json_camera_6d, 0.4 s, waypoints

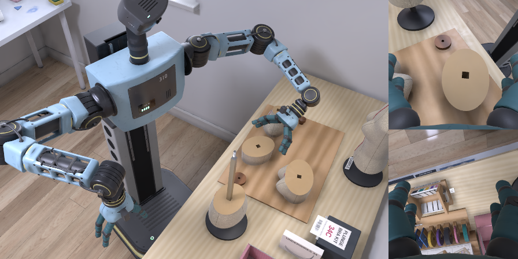R -203 265 1036, 0 67 74, 75 -49 44, 112, tips 19 -66 131, 19 66 131, -19 66 131, -19 -66 131. L 281 33 1408, -70 70 14, -51 -63 59, 112, tips 19 80 122, 19 -80 122, -19 -80 122, -19 80 122. Base. Camera 1996, 0 -68 -74
{"right": {"position": [-0.203, 0.265, 1.036], "rotation": [-0.661, -0.553, 0.507, 0.750, -0.489, 0.445], "gripper": 0.112, "thumb": [0.019, -0.066, 0.131], "index": [0.019, 0.066, 0.131], "middle": [-0.019, 0.066, 0.131], "ring": [-0.019, -0.066, 0.131]}, "left": {"position": [0.281, 0.033, 1.408], "rotation": [-0.500, -0.337, -0.798, -0.509, -0.631, 0.585], "gripper": 0.112, "thumb": [0.019, 0.080, 0.122], "index": [0.019, -0.080, 0.122], "middle": [-0.019, -0.080, 0.122], "ring": [-0.019, 0.080, 0.122]}, "base": [0.000, 0.000, 0.000]}

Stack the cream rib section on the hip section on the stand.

{"right": {"position": [-0.204, 0.265, 1.036], "rotation": [-0.661, -0.553, 0.508, 0.750, -0.489, 0.445], "gripper": 0.112, "thumb": [0.019, -0.066, 0.131], "index": [0.019, 0.066, 0.131], "middle": [-0.019, 0.066, 0.131], "ring": [-0.019, -0.066, 0.131]}, "left": {"position": [0.303, 0.009, 1.440], "rotation": [-0.522, -0.370, -0.769, -0.430, -0.664, 0.612], "gripper": 0.112, "thumb": [0.019, 0.081, 0.122], "index": [0.019, -0.080, 0.122], "middle": [-0.019, -0.080, 0.122], "ring": [-0.019, 0.080, 0.122]}, "base": [0.000, 0.000, 0.000]}
